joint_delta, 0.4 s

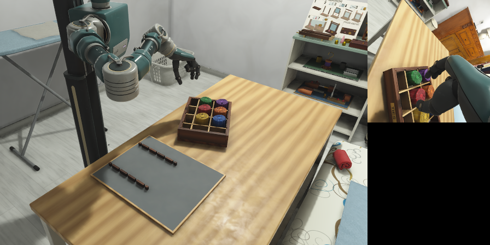R joints 84 43 -83 140 48 -77 42, 415 -2 179, 30 -14 -94, 61 79 8, 53, tips 15 12 125, 21 76 126, 4 85 125, -10 40 66, -21 39 59. Torso joints 635. Base. Camera 688 -1043 689, -21 80 -56, 96 28 4

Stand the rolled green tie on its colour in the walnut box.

done
